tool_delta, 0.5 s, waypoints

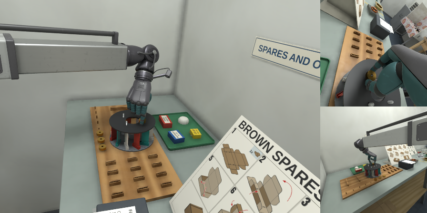R -29 376 665, 0 100 0, -12 0 -99, 4, tips 14 30 122, 16 65 123, 7 33 70, -8 29 64, -17 31 56. Base. Camera 1335, 4 43 90, 100 -9 0

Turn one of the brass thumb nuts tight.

R501500500500500419501t500499500i500501500m500500501r500500500 B500500500
